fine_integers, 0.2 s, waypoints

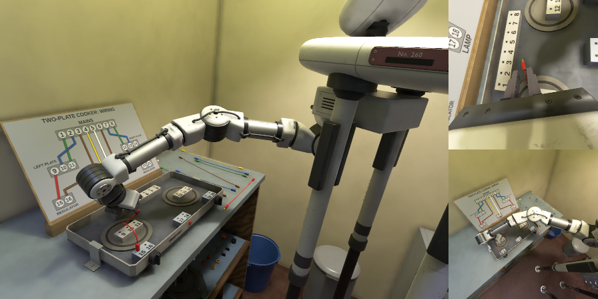R 475 553 66, 49 -45 -75, -69 -73 -1, 16. Base. Camera -231 710 539, 77 -53 -35, -53 -84 9
47516,55322,6634,25269,-10060,9607,1624,0,0,0

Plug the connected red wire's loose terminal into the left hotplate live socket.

47658,55143,6475,25283,-10081,9605,1624,-52,29,3
